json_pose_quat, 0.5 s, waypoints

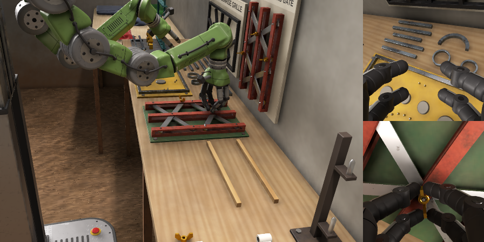R 587 -29 905, 0 0 -100, -50 87 0, 1, tips 18 -10 147, 18 7 146, -18 11 147, -18 -7 147. L 531 362 1040, 62 45 -64, 32 -89 -31, 36, tips 18 26 147, 18 -26 147, -18 -26 147, -18 26 146. Base. Camera 131 -1098 1447, 27 84 -46, 96 -28 5
{"right": {"position": [0.587, -0.029, 0.905], "rotation": [0.000, -0.257, 0.966, -0.001], "gripper": 0.001, "thumb": [0.018, -0.010, 0.147], "index": [0.018, 0.007, 0.146], "middle": [-0.018, 0.011, 0.147], "ring": [-0.018, -0.007, 0.147]}, "left": {"position": [0.531, 0.362, 1.040], "rotation": [0.211, -0.902, -0.094, -0.366], "gripper": 0.036, "thumb": [0.018, 0.026, 0.147], "index": [0.018, -0.026, 0.147], "middle": [-0.018, -0.026, 0.147], "ring": [-0.018, 0.026, 0.146]}, "base": [0.000, 0.000, 0.000]}

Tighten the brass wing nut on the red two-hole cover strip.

{"right": {"position": [0.568, -0.066, 0.938], "rotation": [0.059, -0.234, 0.970, -0.030], "gripper": 0.023, "thumb": [0.018, -0.020, 0.147], "index": [0.018, 0.019, 0.147], "middle": [-0.018, 0.020, 0.146], "ring": [-0.018, -0.019, 0.146]}, "left": {"position": [0.532, 0.362, 1.040]}}
